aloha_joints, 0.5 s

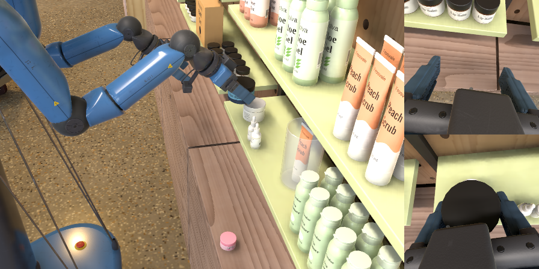R joints -13 15 106 -4 -74 5, 652 -103 1084, 72 9 -69, 13 -99 0, 76. L joints -8 -9 121 -2 -65 3, 531 158 1020, 73 -7 -68, -9 -100 1, 94. Torso joints 786. Camera 347 -1073 1664, 16 80 -59, 98 -19 1
[-0.146, -0.150, 2.108, -0.039, -1.136, 0.055, 1.00, -0.219, 0.257, 1.845, -0.066, -1.293, 0.080, 0.81, 0.786]

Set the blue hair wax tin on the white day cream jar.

[-0.145, -0.149, 2.107, -0.038, -1.136, 0.055, 1.00, -0.220, 0.296, 1.783, -0.059, -1.268, 0.071, 0.70, 0.786]
